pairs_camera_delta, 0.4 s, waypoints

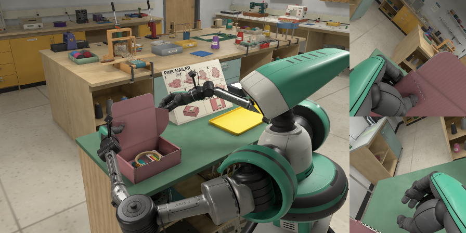R -52 -39 1385, -74 63 -22, -48 -28 83, 21, tips 15 29 125, 21 65 126, 4 64 125, -13 66 122, -28 68 109. L -221 39 1219, 46 -24 86, 89 14 -44, 3, tips 18 -36 123, 18 -54 125, 5 -54 126, -12 -57 121, -26 -61 110. Base. Camera 734, 0 -90 -43

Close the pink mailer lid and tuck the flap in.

R: position x=+12 y=+12 z=-21 rotation rx=+0.2 ry=+5.4 rz=+2.2 grip=+9 thumb thumb_x=+0 thumb_y=-5 thumb_z=+0 index index_x=+0 index_y=+6 index_z=+0 middle middle_x=+0 middle_y=+5 middle_z=+0 ring ring_x=+0 ring_y=+6 ring_z=+0 little little_x=+0 little_y=+6 little_z=+0 | L: position x=-2 y=+13 z=+8 rotation rx=-1.1 ry=-0.5 rz=-1.0 grip=-3 thumb thumb_x=+1 thumb_y=-27 thumb_z=-13 index index_x=+2 index_y=+17 index_z=-8 middle middle_x=+0 middle_y=+10 middle_z=-5 ring ring_x=+0 ring_y=+3 ring_z=-1 little little_x=-2 little_y=+3 little_z=-1 | base forward=+0 left=+0 turn_left=+0.0
